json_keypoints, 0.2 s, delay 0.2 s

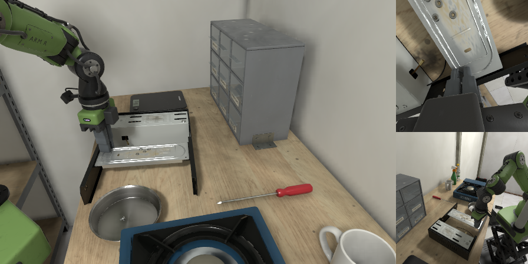R 30 417 932, 0 0 -100, 39 -92 0, 8. Camera 563 84 1335, -48 69 -54, 83 56 -2
{"arm": {"points": [30.1, 417.1, 1052.1, 24.5, 429.9, 932.1, 35.5, 404.3, 932.1]}}

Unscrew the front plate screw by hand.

{"arm": {"points": [25.7, 422.5, 1052.0, 16.3, 427.7, 932.0, 33.8, 418.2, 931.9]}}
